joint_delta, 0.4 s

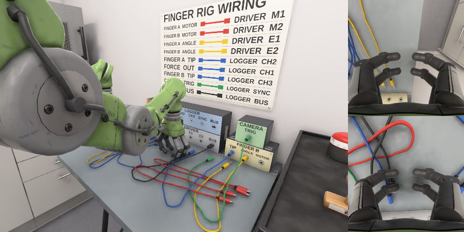R joints -22 16 30 54 136 125 73, 547 -9 5, 0 -1 -100, 8 100 0, 25, tips 18 -21 130, 18 20 130, -18 21 131, -18 -22 130. L joints 16 -17 66 61 125 141 18, 465 311 60, 0 0 -100, 1 100 0, 21, tips 18 18 131, 18 -19 130, -18 -18 131, -18 18 131. Torso joints 722. Base. Camera 86 -402 370, 73 61 -32, 65 -76 1

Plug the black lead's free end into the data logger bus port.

R506489525501486541466499t500500500i500500500m500500500r500502501 L500499500500500500500501i500500500m500500500r500500500 B500500500
